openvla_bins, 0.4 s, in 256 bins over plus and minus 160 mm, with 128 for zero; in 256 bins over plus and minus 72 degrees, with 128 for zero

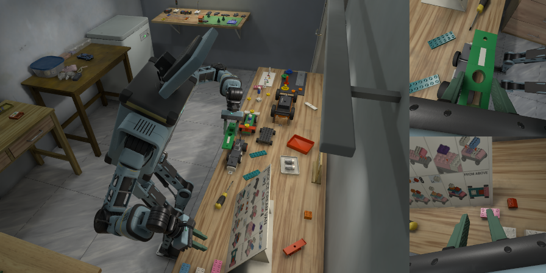R -5 389 1051, 72 54 44, -2 64 -76, 32. L 136 -17 1530, -10 99 13, -96 -12 24, 48. Base. Camera 1127, -4 -76 -64

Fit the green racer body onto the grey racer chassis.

128 128 128 128 128 128 75 121 139 146 128 131 131 87 128 128 128
